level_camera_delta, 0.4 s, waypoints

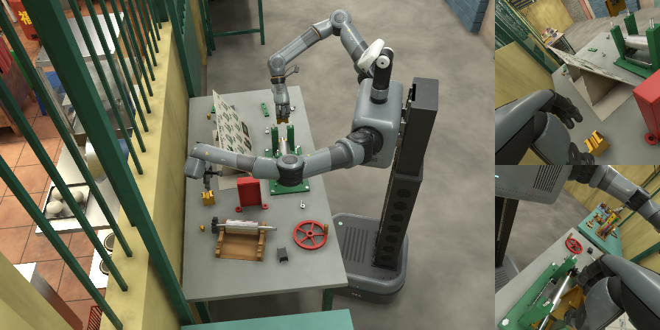R 51 1281 1506, -1 100 0, 8 0 -100, 28, tips 17 24 124, 25 68 125, 6 69 125, -14 68 121. L -282 1338 1176, 1 100 0, 3 0 -100, 50, tips 17 -13 123, 27 -80 125, 6 -80 125, -16 -81 121. Base. Camera 1547, -7 73 68, 100 9 0

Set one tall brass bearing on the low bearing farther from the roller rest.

R500503497500500500485t504538484i498476492m500488496r500494498 L481617551501481501501t500500500i500500500m500500500r500500500 B500500500
